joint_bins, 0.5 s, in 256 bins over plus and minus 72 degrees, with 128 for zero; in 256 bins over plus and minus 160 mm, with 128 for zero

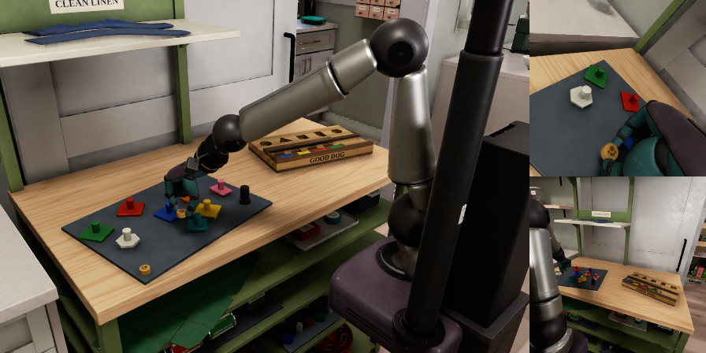R joints -42 14 -3 107 -25 22 37, 465 309 88, 4 2 -100, 92 39 4, 8, tips 16 30 124, 15 62 126, 7 44 64, -10 42 57, -22 41 52. Torso joints 600. Base. Camera -322 758 625, 67 -59 -45, -66 -75 2

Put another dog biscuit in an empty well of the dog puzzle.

198 135 170 122 178 130 40 0 127 126 129 127 129 129 128 128 130 128 128 129 128 128 129 128 128 128 128
